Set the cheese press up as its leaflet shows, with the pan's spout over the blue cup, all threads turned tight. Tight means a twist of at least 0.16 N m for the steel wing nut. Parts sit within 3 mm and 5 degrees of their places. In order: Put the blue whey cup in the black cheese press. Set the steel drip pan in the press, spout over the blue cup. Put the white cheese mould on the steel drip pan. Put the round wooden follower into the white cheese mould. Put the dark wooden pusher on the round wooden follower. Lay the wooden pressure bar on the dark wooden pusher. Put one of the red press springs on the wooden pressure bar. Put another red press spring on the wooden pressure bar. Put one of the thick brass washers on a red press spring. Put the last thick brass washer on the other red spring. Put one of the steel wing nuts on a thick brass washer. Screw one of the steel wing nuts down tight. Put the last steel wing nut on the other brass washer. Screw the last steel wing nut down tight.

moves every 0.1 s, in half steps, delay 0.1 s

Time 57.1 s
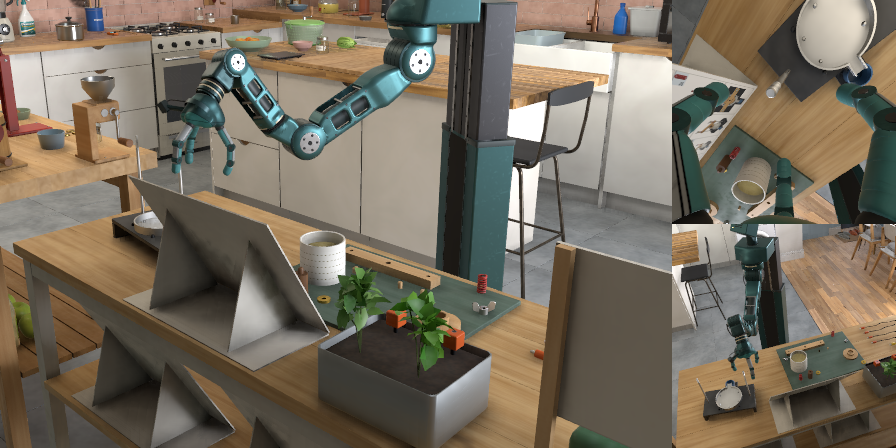C521 R426623675482598488550520584118t500431653i558533652m442533652e484623715

R585494455477484526500
R583500457475486525500
R587510457475484521500
R593516456476482517500
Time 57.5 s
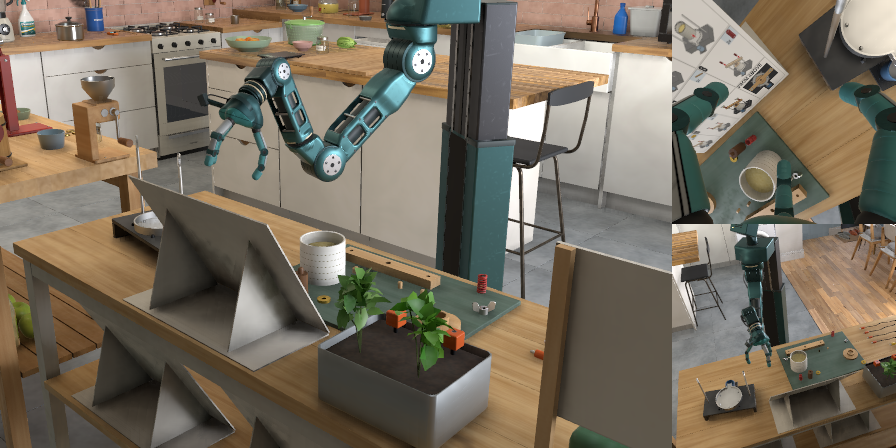C521 R443621665466589470535542583122t500431652i560534652m440534652e498637715

R597522457483482510500
R597528459490482501500
R595536460499482492500
R593540462506484485500
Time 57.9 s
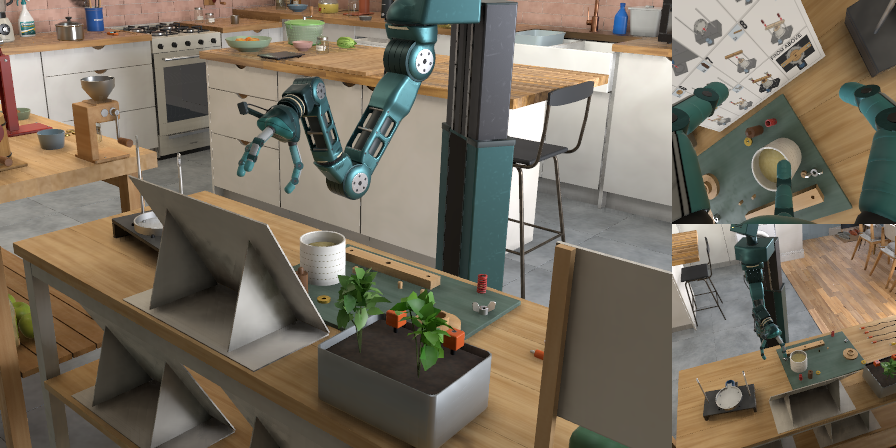C521 R464626656466583456522553582122t500431652i560535652m440534652e512646716

R593546464510484483500
R590552468510484483500
R583560473507484489500
R573562478501486494500
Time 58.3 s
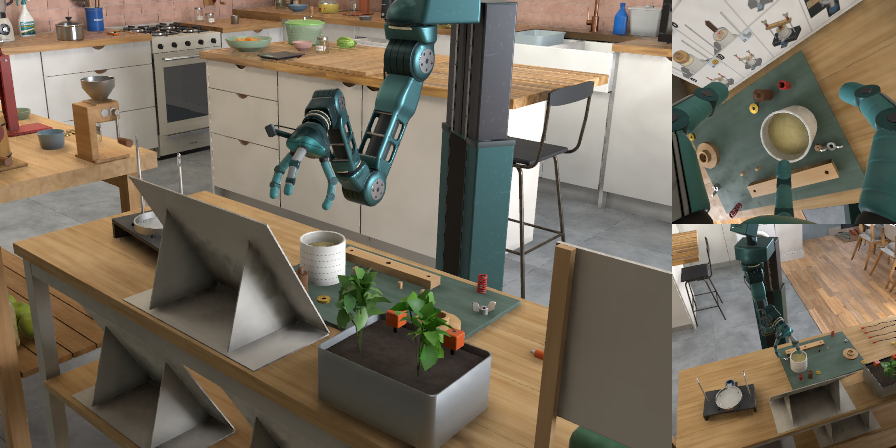C521 R483636648480589458518545587122t500431652i560535652m440534652e521650716

R552558486498490498500
R531546493496494500500
R512528497
hold
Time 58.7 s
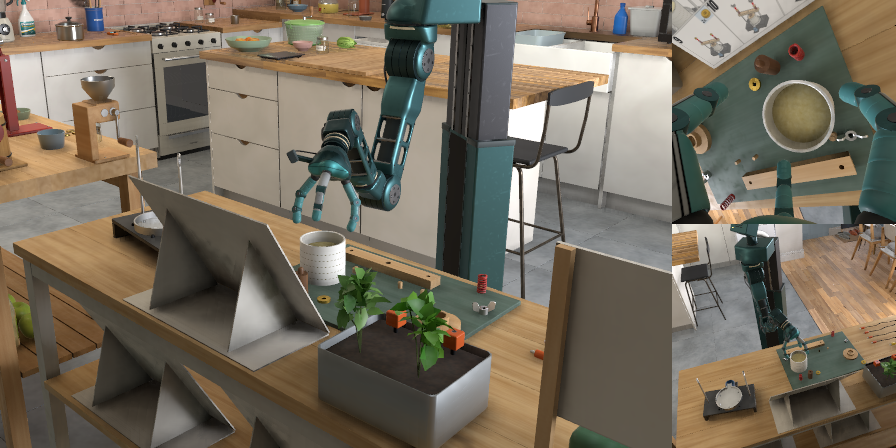C521 R493648646484588456513546588122t500431652i560535652m440534652e529655723

hold
hold
R500516500
R500534500
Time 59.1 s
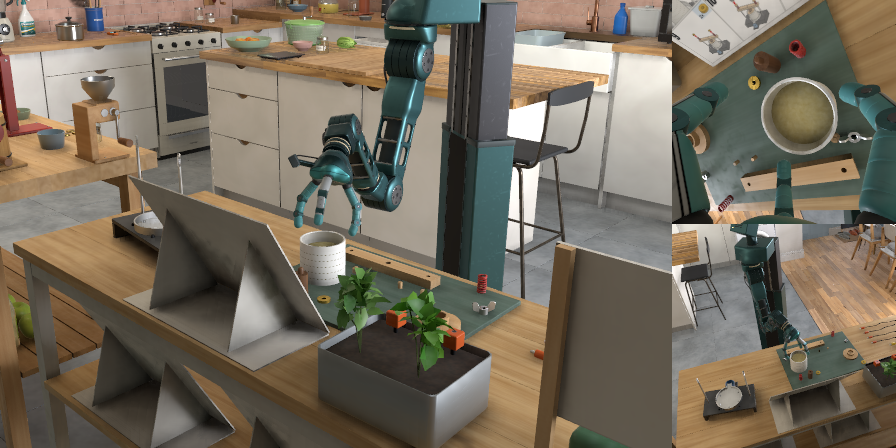C521 R493648645484588456513546588122t500431652i560535652m440534652e530655723

R500546502
R500548500
R500548500
R500548500
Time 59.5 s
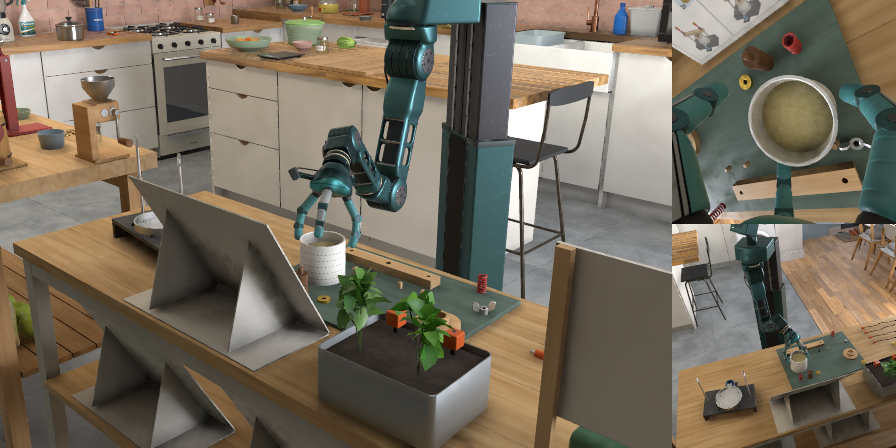C521 R493658645484588456513546588122t500431652i560535652m440534652e534657729

R500540500
R500528500
R500516502
hold
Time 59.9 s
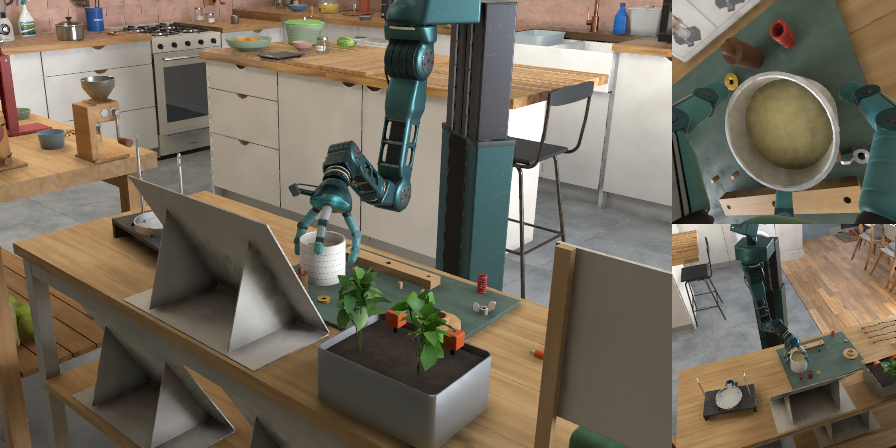C521 R493665645484588456513546588122t500431652i560535652m440534652e536658733

R500500500
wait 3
Rt500507500i495497500m505497500
hold
Ri495497500m505497500
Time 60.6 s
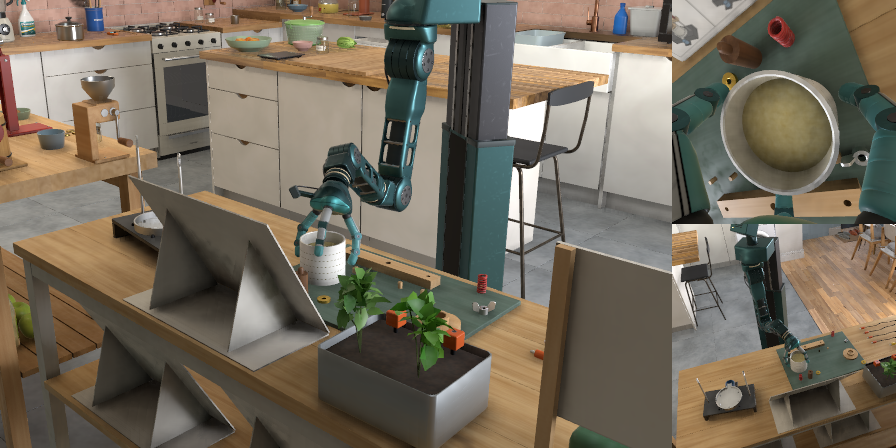C521 R493666646484588456513546588114t500435652i557533652m443533652e536658733

Rt500497500i495497500m505497500
Ri495497500m505497500
Ri495497500m505497500
Ri499499500m505497500
Rt500505501i495497501m505497501
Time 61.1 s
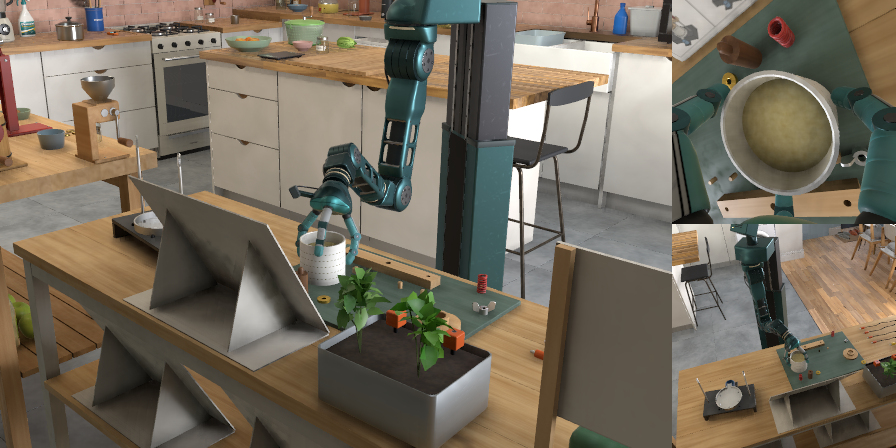C521 R493666646484588456513546588108t500433652i552530652m449530652e536658733

Rt500516501i483490500m517490500
Rt500527499i469482495m530483495
Rt500533496i459476489m540477489
Rm540477489
hold
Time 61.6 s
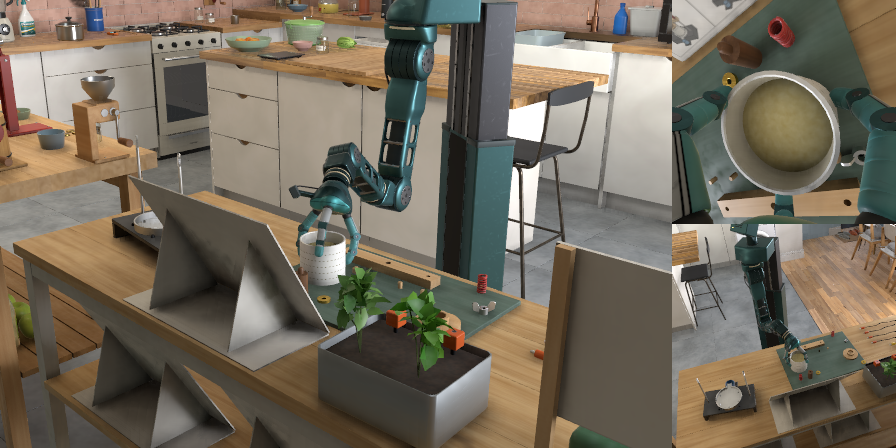C521 R493665645484588456513546588102t500439652i551529652m450529652e536658732

Ri459477489m540477489
R498490502i459477489
R498472502
R483448510498506502500i458477489m540478489
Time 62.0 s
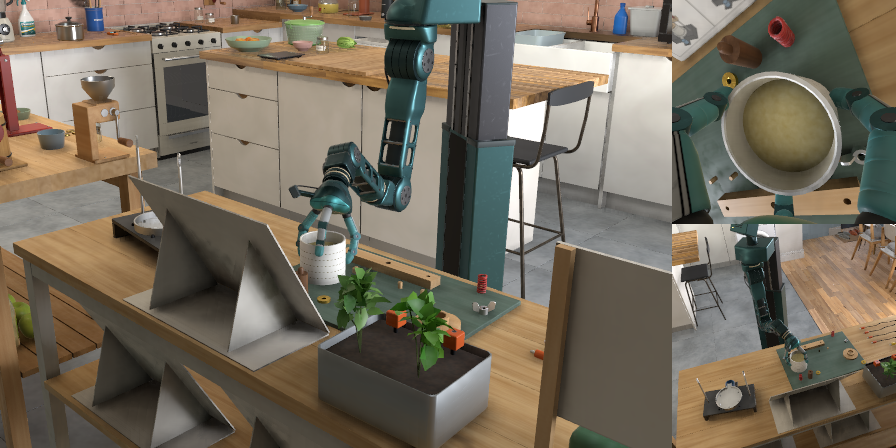C521 R493665646485589457513545588100t500440652i551530652m451528653e535658731

R461434528498514502500t500527498i458478490m540479489
R438432547498520500500i458478489m540479488
R427448562500524500500i457478489m540480489
R420464568500528500500i457478488m540480488
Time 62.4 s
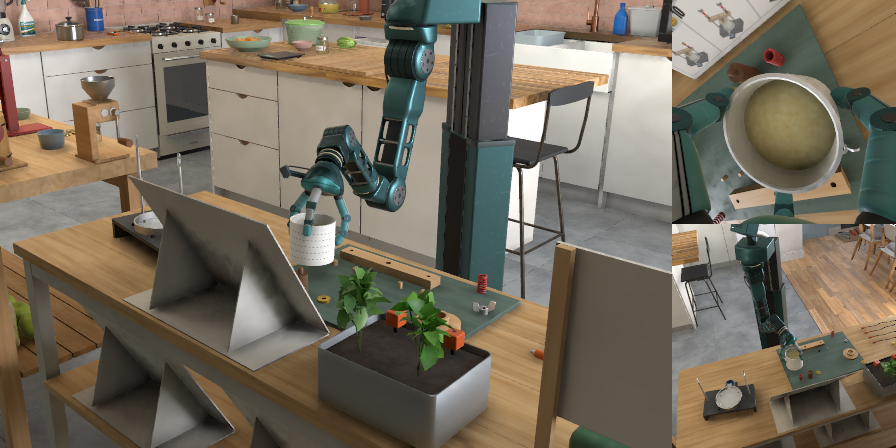C521 R484652653480588458522546586100t500441652i552530653m452528653e529656728

R420474572500530500500i457478489m540480489
R420478572500530502500i457478489m540481489
R420480572502530502500i457478489m541481489
R418480569502530500500i456479488m541481488
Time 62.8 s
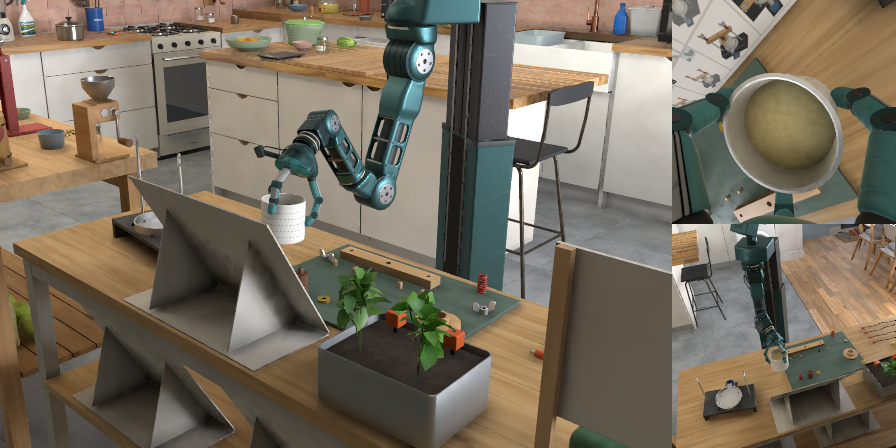C521 R466648668471588463540546579100t500441652i552530653m452528653e523655730

R414482569500528500500i456479489m541482489
R412486567500528502500i456479489m541482489
R412486565500528502500i456479489m541482489
R411486560502528500500i456480488m542483488
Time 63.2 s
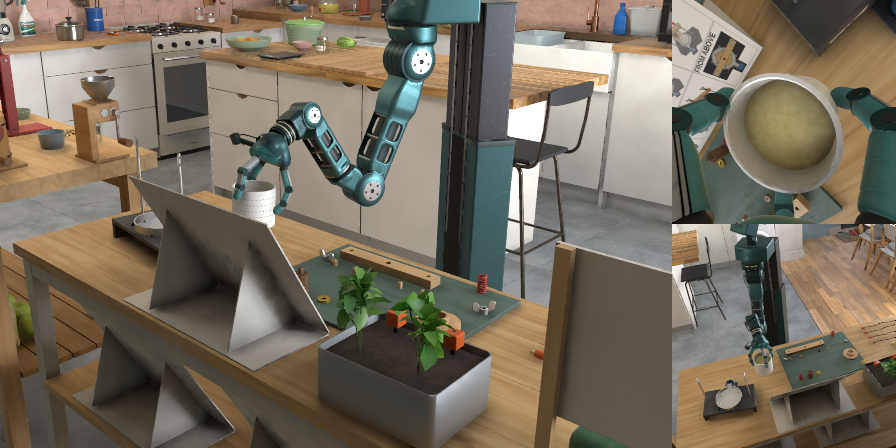C521 R448645682464588470555546569100t500441652i552530653m452528653e515652732

R407486556502526500500i456480488m542483488
R404490550500524502500i456480489m542483488
R400492545500522502500i456480489m542483488
R397494537500518502500i456480489m542483488
